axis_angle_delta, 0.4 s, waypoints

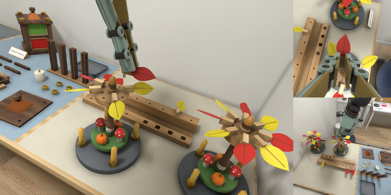R 683 -41 311, 5 -37 -93, -100 -9 -2, 11. Camera 303 -232 512, 77 26 -58, 42 -90 15

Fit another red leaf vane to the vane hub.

position: -2.4 -1.1 -1.6; rotation: -0.01 0.11 -0.99 10.1; gripper: 0.0
